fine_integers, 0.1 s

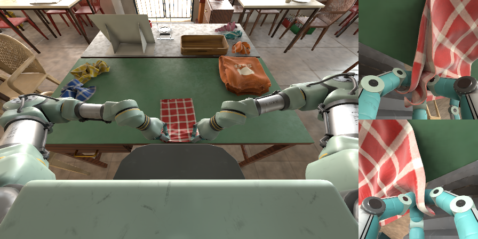R 322 -72 856, 2 44 -90, -93 -31 -18, 0, tips 0 -8 144, 10 3 144, -6 1 143. L 326 63 856, 3 -45 -89, 95 -26 17, 0, tips 0 8 142, 9 -3 142, -6 -1 141. Base. Head 0 58. Camera 94 0 1389, 53 0 -85, 0 -100 0
32161,-7208,85566,-22538,15543,3297,0,0,-761,14433,962,306,14441,-612,109,14289,32633,6278,85616,21933,16080,-3466,0,0,787,14218,910,-287,14190,-600,-111,14112,0,0,0,-5,10124

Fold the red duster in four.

32800,-7088,87210,-22801,16385,3247,3353,0,1746,12570,-2467,-1457,11452,2448,-1406,11442,33225,6377,87245,22668,16488,-3242,2246,0,-1220,12812,-1987,1107,11794,1925,1149,11898,-3,-2,-2,-33,10099
